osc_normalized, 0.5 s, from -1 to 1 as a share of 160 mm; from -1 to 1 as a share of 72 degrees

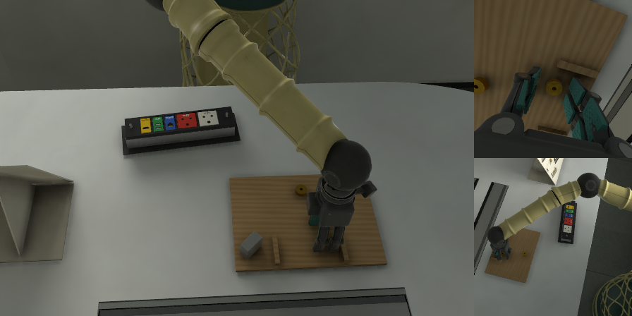R 980 -139 30, 0 0 -100, 97 -23 0, 50. Base. Camera 1429 -487 969, -58 20 -79, 29 96 2

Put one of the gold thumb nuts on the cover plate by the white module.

[0.001, -0.001, -0.003, 0.000, 0.000, 0.007, 0.79, 0.000, 0.000, 0.000]
